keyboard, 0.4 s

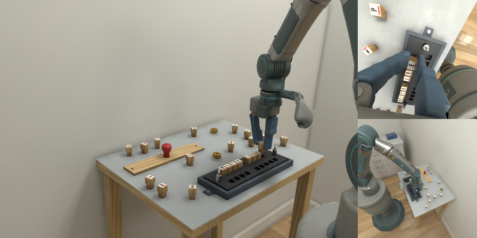R 283 430 976, 2 100 -3, 66 -3 -75, 19. Camera 494, 1 34 94, 100 -2 0

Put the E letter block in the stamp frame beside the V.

> f4 s1 x19
